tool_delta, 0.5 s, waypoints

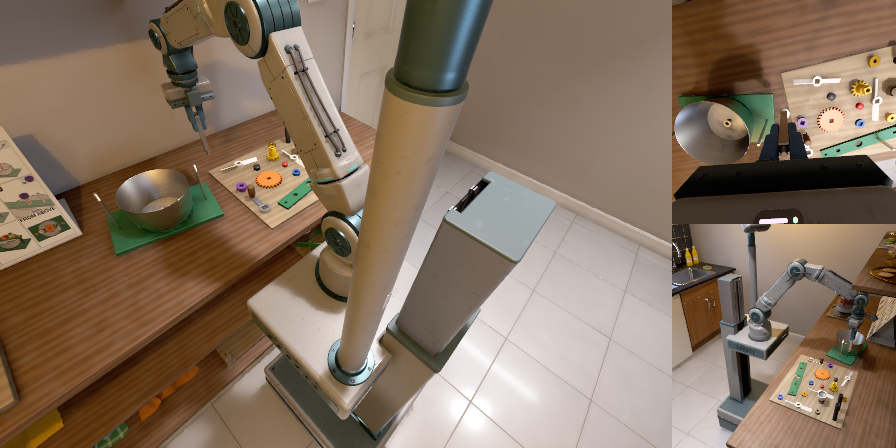R -361 459 777, 1 100 1, 79 -1 61, 12. Base. Camera 678, 4 74 68, 100 -6 0

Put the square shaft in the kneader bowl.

R472377501500500505488 B500500500
